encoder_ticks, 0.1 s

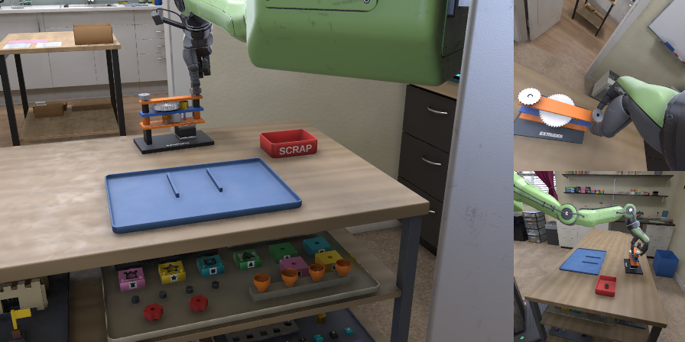R joints 53 29 44 -75 29, 647 -499 989, -11 6 -99, 64 -76 -11, 19, tips 15 23 124, 15 69 125, 6 44 66, -10 42 59. Torso joints 785. Base. Camera -135 445 1245, 51 -78 -36, -84 -54 -1
2655,2374,2544,1200,2379,19,15,23,124,15,69,125,6,44,66,-10,42,59,785,0,0,2048

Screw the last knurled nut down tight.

2639,2362,2572,1231,2081,20,15,22,124,15,71,126,6,44,72,-10,41,64,785,0,0,2048
